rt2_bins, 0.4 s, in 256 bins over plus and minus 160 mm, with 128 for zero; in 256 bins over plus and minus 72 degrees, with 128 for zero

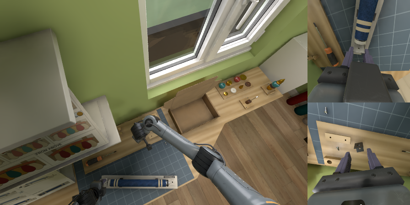R 326 72 105, 0 0 -100, -70 71 0, 49. L 53 296 79, 14 0 -99, -99 0 -14, 33. Base. Head 0 69. Camera 216 0 988, 36 0 -93, 0 -100 0

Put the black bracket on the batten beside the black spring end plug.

0 127 128 112 128 129 128 121 128 128 128 128 128 128 192 128 128 128 128 128
